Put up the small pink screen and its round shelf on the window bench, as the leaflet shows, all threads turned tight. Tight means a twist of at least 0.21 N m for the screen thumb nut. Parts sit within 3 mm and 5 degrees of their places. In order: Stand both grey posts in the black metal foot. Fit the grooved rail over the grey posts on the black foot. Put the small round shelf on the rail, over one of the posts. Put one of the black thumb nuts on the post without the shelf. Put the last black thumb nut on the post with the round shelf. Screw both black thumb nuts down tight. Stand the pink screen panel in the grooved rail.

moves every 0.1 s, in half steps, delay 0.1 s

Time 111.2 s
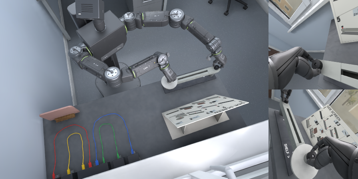C568 R546747366500600500576500435013t512522604i515556605m506537553r492536547l482535543e458700349 L630753392501600500411500545013t516479604i512444605m506462553r491464547l481465543e555703455

Lt501474488i506533482
Rt506529486i505470485 Lt511490496i505527486
Rt492513495i505471485 Lt508500502
Rt492500503i505475486m500501500 Li504521488
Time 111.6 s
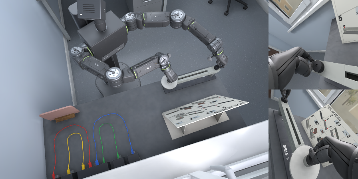C568 R548747365500600500575500434000t525550591i514547603m506537553r492536547l482535543e458700349 L632754391501600501411500545000t507452593i514453602m506462552r491464547l481465543e556703455

R480494506t495497504i505476487 Lt507497500i505524487
R479496504500500500500t494486507i502487494m500500502r500500501l500500501 L477492495500504500500t504508505i502513495m500500502r500501502l501501502
R479496502500502500500t494472511i499508501m500498505r500499505l500499503 L475492493t505527510i499492501m500501506r500502505l501502505
Rt493463510i499519501m499499506r500499504l500499504 L477494493500504502500t505537511i499480502l501502505
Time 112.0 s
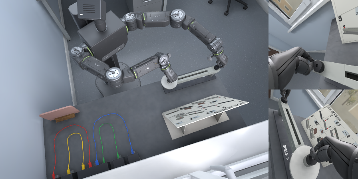C568 R548747365500600500575500434000t522550594i513549604m506538553r492536548l482535543e458699349 L632753391501600500411501546000t507451594i514452603m506462553r491464547l482465543e556703456

Rt491459510i500519501r500499506 Lt506542510i499479501r500501506l500501505
Rt487455509i500515500m500500502r500499504 Lt509547508
R486502499t483449506i500505500m500500504l500500501 Lt512550506i500496500m499501504r500500503
Rt481449502i499500500l500500501 Lt515555504
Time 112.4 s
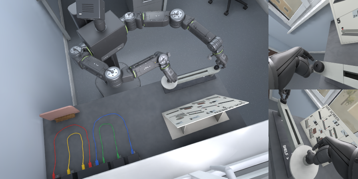C568 R547745366501600500574499433004t526536598i513569605m505537559r492534554l482534547e458699349 L631751391501600500412501547000t503459596i512431605m506463559r491466554l482467549e555703455

Rt489480498i500498500r500500501l500500501 Lt518546497
Rt501508501l501499503 L500504500t504500500
Rt504517502l501499502 Lt497482503
Rt504514501 Lt495479503
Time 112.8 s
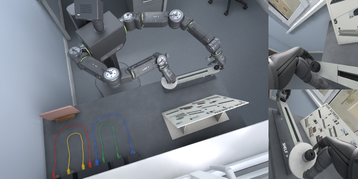C568 R545747365500600501574500433045t509495603i513569605m505537562r492534555l482533549e458700349 L629753390500600500412500547053t519513601i512431605m505464562r491466555l482467550e555703454

Lt497487501
Lt498494500
hold
hold
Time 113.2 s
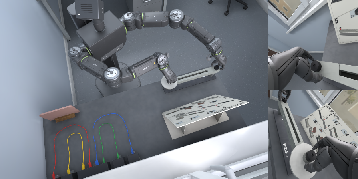C568 R545746365500600500575500433031t513509604i513569605m505537562r492534556l482533550e458700349 L629753390500600500412500547031t513491605i512431605m505464562r491466555l482467550e555703455

hold
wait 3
R496488499 L494488501
R492462498e495466503 L489458502496500499500
R482438490503502496500e483450492 L478432506491500502500
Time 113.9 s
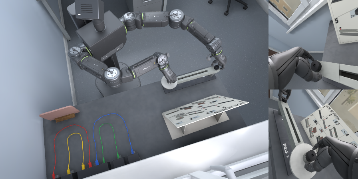C568 R545746366500600500575500433031t513509604i513569605m505537562r492534556l482533550e458700349 L630752390500600500412500547030t513490605i512431605m505464562r491466555l482467550e555703455

R454436468506504491500e449442459 L456426515478498510500
R424450445511508484500e415440429 L434438525468496516500
R399470426517510479500e386444411 L416456530459496520500
R385484417519512477500e367462405 L408468532455496521500
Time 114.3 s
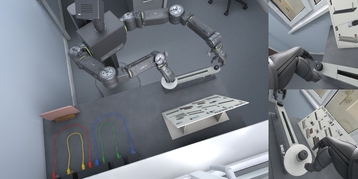C568 R541738362504600503573499432031t513509604i513569605m505537562r492534556l482533550e452691344 L625743392496600491411501546030t513490605i512431605m505464562r491466555l482467550e555700463

R379492414521512476500e356486407 L406476531452496523500
R377494413521512476500e348506413 L405480533452496525500
R377496411521512476500e344528423 L406480531452496525500
R377498411521514476500e340542434 L406480531452496525500
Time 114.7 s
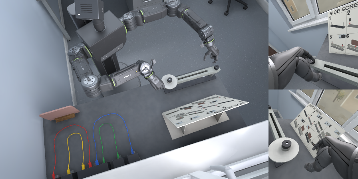C568 R524736349518598512569496427031t513509604i513569605m505537562r492534556l482533550e430687329 L611739396487594468410502544030t513490605i512431605m505464562r491466555l482467550e552703482

R377498411521514476500e337546450 L404480531454496525500
R377498411521514478500 L408482532454496525500
R377498411519512477500 L414484529459498522500
R377498411519512475500 L428486524463498519500
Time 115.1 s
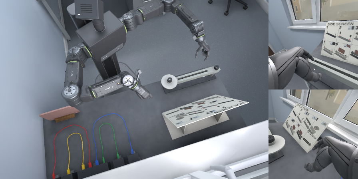C568 R506735335532593521563496422031t513509604i513569605m505537562r492534556l482533550e405693320 L596736399477580445409501541030t513490605i512431605m505464562r491466555l482467550e546708498

R377498411519512475500 L452490515
R377498411519512475500e343540527
R379498414519512475500e353534539
R381498414519514475500
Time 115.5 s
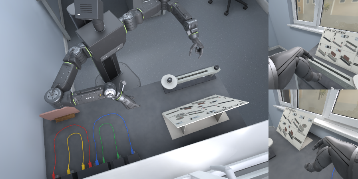C568 R488734322545585528557497418031t513509604i513569605m505537562r492534556l482533550e379700320 L587734402472569433408501540030t513490605i512431605m505464562r491466555l482467550e541711506

R381498414519514475500
R385498417519512477500
R397498425517512479500 L498498502
R415498439514510482500
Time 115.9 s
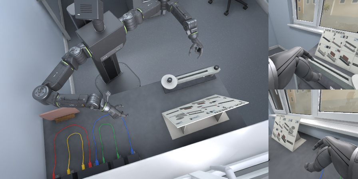C568 R470734308557575533551499414031t513509604i513569605m505537562r492534556l482533550e358706328 L587734402471569433408500540030t513490605i512431605m505464562r491466555l482467550e541711506

R445498460
hold
hold
R496498499
